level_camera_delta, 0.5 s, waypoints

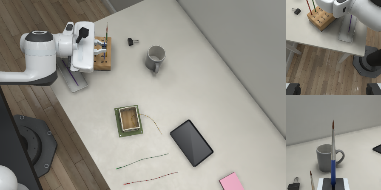R -24 857 499, 100 0 3, 3 0 -100, 4. L -299 731 739, 47 74 -48, -70 -2 -71, 80. Camera 1026, 14 93 34, 99 -15 0

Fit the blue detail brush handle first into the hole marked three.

R491502543500500500497
